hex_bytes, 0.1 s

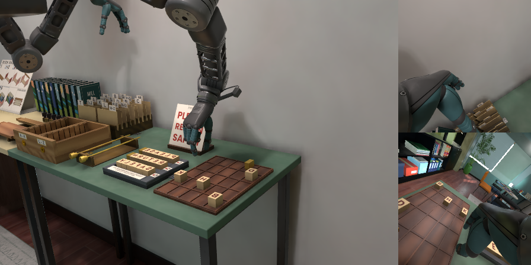R -16 371 987, 0 100 -1, -63 -1 -78, 24, tips 14 20 124, 15 74 125, 6 44 74, -10 40 66. L -320 24 1380, 0 100 0, -63 0 -78, 96, tips 15 12 123, 21 -106 124, 4 -106 125, -13 -107 122. Camera 1235, -2 31 95, 100 6 0

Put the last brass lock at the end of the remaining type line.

90D7867FE8078027F3C07800800800800800800800800800800800800800800800800800800000800800800800800800800800800800800800
